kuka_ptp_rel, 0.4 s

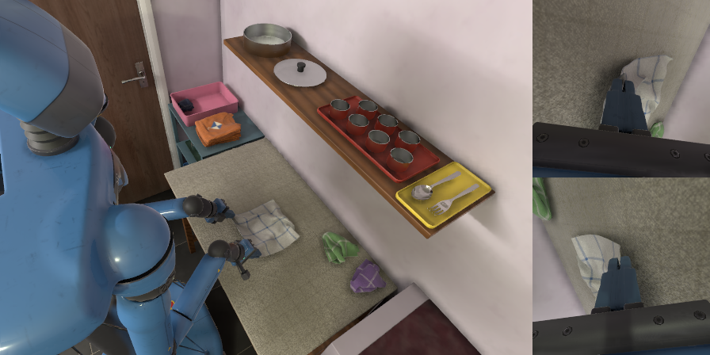R joints -33 -17 114 -24 -62 -53, 443 -78 66, 68 1 -73, -73 0 -68, 2. L joints -22 -21 117 -19 -57 -63, 442 133 65, 69 1 -73, 73 0 69, 2. Torso joints 717. Base. Camera 106 -534 1147, 40 53 -75, 84 -53 7

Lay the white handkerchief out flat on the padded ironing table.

R: PTP_REL {A1 -3.85, A2 -3.47, A3 -3.33, A4 -5.99, A5 5.77, A6 8.72}
R: GRIP(0.8)
L: PTP_REL {A1 -3.32, A2 -3.66, A3 -3.35, A4 -5.82, A5 6.94, A6 8.01}
L: GRIP(0.9)
